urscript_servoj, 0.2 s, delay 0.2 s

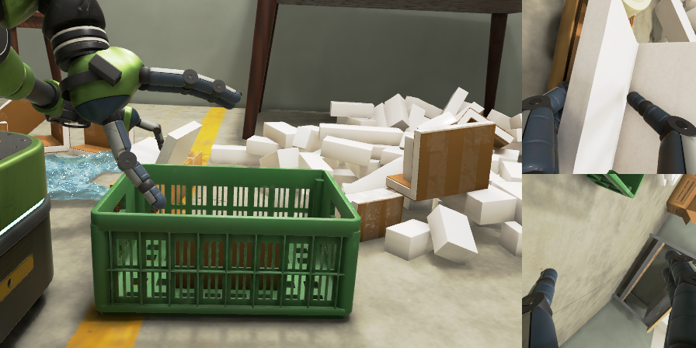R joints -42 -6 114 -28 -105 14, 479 -31 301, 82 0 -57, 49 50 71, 126, tips 0 -75 146, 12 74 147, -12 75 147. L joints 84 -2 72 87 -67 56, 298 629 133, 57 34 -75, 80 -1 60, 44, tips 0 31 145, 12 -30 147, -12 -30 146. Torso joints 44. Camera 544 -577 419, 3 96 -26, 100 -2 5
servoj([-0.7358, -0.1025, 1.9848, -0.4863, -1.8329, 0.2367]) # right
rq_move(0) # right
set_thumb([0.000, -0.075, 0.146]) # right
set_index([0.012, 0.074, 0.147]) # right
set_middle([-0.012, 0.075, 0.147]) # right
servoj([1.4684, -0.0329, 1.2564, 1.5098, -1.1695, 0.9818]) # left
rq_move(167) # left
set_thumb([0.000, 0.031, 0.145]) # left
set_index([0.012, -0.030, 0.147]) # left
set_middle([-0.012, -0.030, 0.146]) # left
set_torso([0.044])

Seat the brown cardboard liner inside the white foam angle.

set_thumb([0.000, -0.074, 0.146]) # right
set_middle([-0.012, 0.074, 0.147]) # right
servoj([1.5141, -0.0282, 1.2480, 1.4970, -1.2119, 0.9745]) # left
rq_move(162) # left
set_index([0.012, -0.031, 0.147]) # left
set_middle([-0.012, -0.031, 0.146]) # left
